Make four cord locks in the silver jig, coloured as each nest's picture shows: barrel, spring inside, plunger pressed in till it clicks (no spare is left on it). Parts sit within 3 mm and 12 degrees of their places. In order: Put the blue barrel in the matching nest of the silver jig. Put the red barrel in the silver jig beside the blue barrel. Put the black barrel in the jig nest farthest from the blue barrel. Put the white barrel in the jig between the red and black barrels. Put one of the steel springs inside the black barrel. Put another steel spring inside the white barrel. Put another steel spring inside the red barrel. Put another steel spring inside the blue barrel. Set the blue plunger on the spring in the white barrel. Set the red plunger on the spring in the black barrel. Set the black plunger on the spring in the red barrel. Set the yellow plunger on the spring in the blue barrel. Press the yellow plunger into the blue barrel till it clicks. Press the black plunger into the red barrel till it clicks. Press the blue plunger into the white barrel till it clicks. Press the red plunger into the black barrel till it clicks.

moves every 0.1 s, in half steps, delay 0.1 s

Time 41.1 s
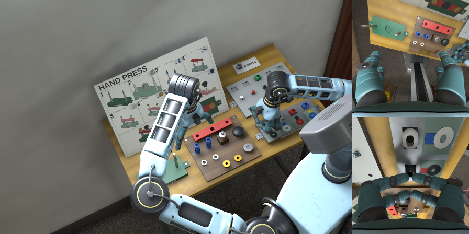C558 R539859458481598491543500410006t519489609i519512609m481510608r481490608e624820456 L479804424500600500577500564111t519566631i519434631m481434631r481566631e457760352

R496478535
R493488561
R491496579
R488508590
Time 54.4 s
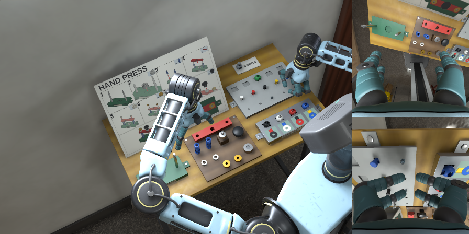C558 R569859495481598490543499410016t519484609i519516610m481516609r481484609e644806457 L479804424500600500577500564111t519566631i519434631m481434631r481566631e457760352

R504530514
R500518503
hold
hold
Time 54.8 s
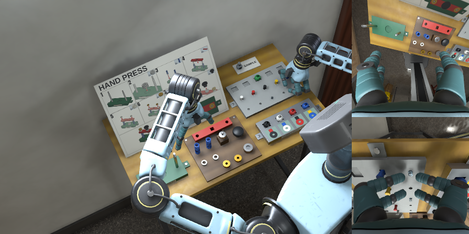C558 R570864498481598491543500410016t519484609i519516610m481516609r481484609e642808457 L479804424500600500577500564111t519566631i519434631m481434631r481566631e457760351

hold
Rt500505500i500494499m500495500r500505500
hold
Rt500505500r500505500
Rt500505500i500495500m500495500r500505500
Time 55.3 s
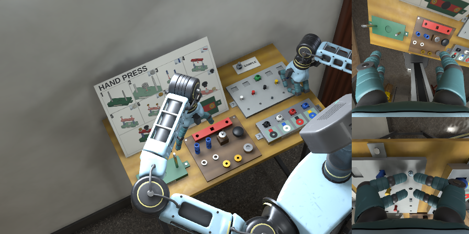C558 R570864498481598491543500410010t519487609i519513609m481513609r481487609e642808457 L479804424500600500577500564111t519566631i519434631m481434631r481566631e457760352

Rt500505500i500495500m500495500r500505500
Rt500505500m500495500r500505500
Rt500505500i500495500m500495500r500505500
R500496497t500501499i500498499m500498499r500502499
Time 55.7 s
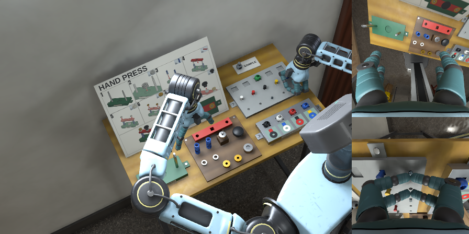C558 R570864498481598491543500410000t519493609i519508609m481507609r481493609e642808457 L479804424500600500577500564111t519566631i519434631m481434631r481566631e457760352

R500494497t500502498i500496497m500497497r500503497
R500490497t500502497
R502482497t500504498i500495497m500496497r500504497
R503472490
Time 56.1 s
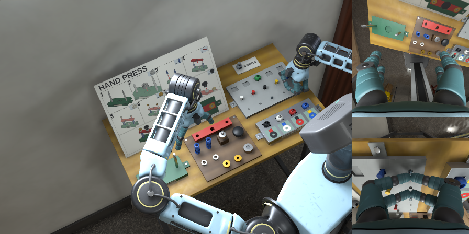C558 R569863498481598491543500410000t519493609i519508609m481506608r481494608e642807458 L479804424500600500577500564111t519566631i519434631m481434631r481566631e457760352

R505464481
R509462459
R515464438
R521472422
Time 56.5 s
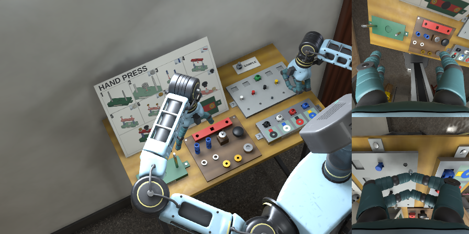C558 R571857494481598492543501410000t519494610i519508610m481506608r481494608e645805457 L479804424500600500577500564111t519566631i519434631m481434631r481566631e457760352

R521480415
R520486419
R518490432
R512492449
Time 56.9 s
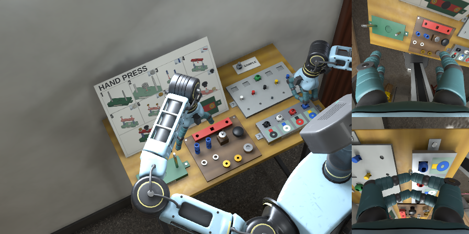C558 R574854482481598492543501410000t519494610i519508610m481506608r481494608e654796455 L479804424500600500577500564111t519566631i519434631m481434631r481566631e457760352

R508494463
hold
hold
hold
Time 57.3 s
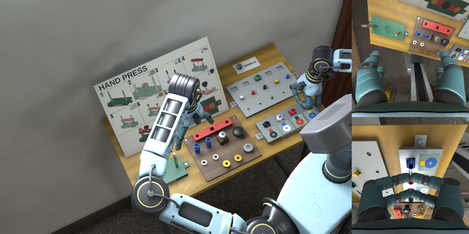C558 R575853475481598492543501410000t519494610i519508610m481506608r481494608e657789454 L479804424500600500577500564111t519566631i519434631m481434631r481566631e457760352

hold
R500506497
R500512497
R500518497
R501520498
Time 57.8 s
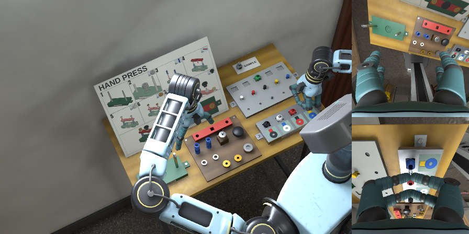C558 R575854475481598491543500410000t519494610i519508610m481506608r481494608e657790454 L479804424500600500577500564111t519566631i519434631m481434631r481566631e457760352

R501520496
R500516497
R501514498
R501512498
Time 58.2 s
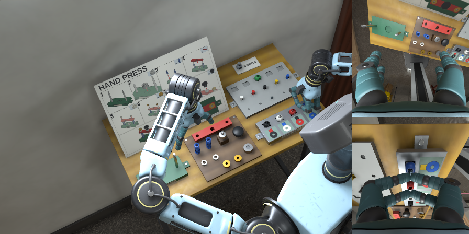C558 R575858475481598491543500410000t519494610i519508610m481506608r481494608e657792453 L479804424500600500577500564111t519566631i519434631m481434631r481566631e457760352

hold
hold
Rt500503498i500494496
hold
